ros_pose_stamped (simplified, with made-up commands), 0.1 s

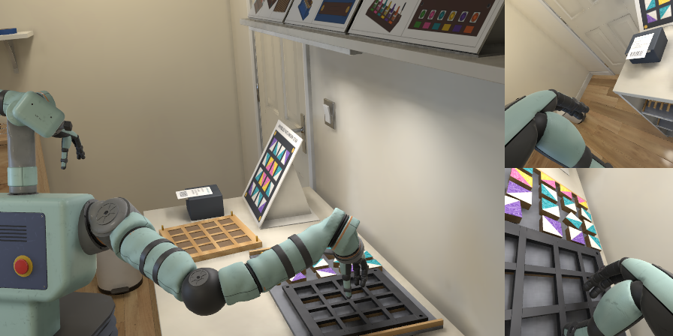R 136 -752 59, 0 0 -100, 95 -30 0, 45, tips 13 10 105, 18 68 105, 3 68 106. L 402 54 275, 0 1 -100, -100 0 0, 81, tips 13 10 103, 18 -89 104, 3 -90 105. Base. Camera -1067 -868 717, 92 25 -29, 24 -97 -8
right_pose: {position: {x: 0.1362, y: -0.7522, z: 0.0595}, orientation: {x: 0.806, y: 0.592, z: -0.002, w: 0.001}}
right_gripper: {position: 0.0450}
right_thumb: {thumb_x: 0.0127, thumb_y: 0.0102, thumb_z: 0.1046}
right_index: {index_x: 0.0177, index_y: 0.0678, index_z: 0.1052}
right_middle: {middle_x: 0.0035, middle_y: 0.0679, middle_z: 0.1055}
left_pose: {position: {x: 0.4017, y: 0.0539, z: 0.2750}, orientation: {x: -0.707, y: 0.707, z: 0.003, w: 0.000}}
left_gripper: {position: 0.0806}
left_thumb: {thumb_x: 0.0127, thumb_y: 0.0103, thumb_z: 0.1033}
left_index: {index_x: 0.0178, index_y: -0.0890, index_z: 0.1043}
left_middle: {middle_x: 0.0034, middle_y: -0.0895, middle_z: 0.1052}
base: {forward: 0.0000, left: 0.0000, turn_left: 0.000}

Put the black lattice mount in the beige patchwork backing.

right_pose: {position: {x: 0.1366, y: -0.7437, z: 0.0517}, orientation: {x: 0.806, y: 0.592, z: -0.001, w: 0.001}}
right_gripper: {position: 0.0448}
right_thumb: {thumb_x: 0.0122, thumb_y: 0.0109, thumb_z: 0.1040}
right_index: {index_x: 0.0177, index_y: 0.0680, index_z: 0.1052}
right_middle: {middle_x: 0.0035, middle_y: 0.0676, middle_z: 0.1049}
left_pose: {position: {x: 0.4015, y: 0.0543, z: 0.2749}, orientation: {x: -0.707, y: 0.707, z: 0.003, w: 0.000}}
base: {forward: -0.0001, left: -0.0001, turn_left: 0.000}
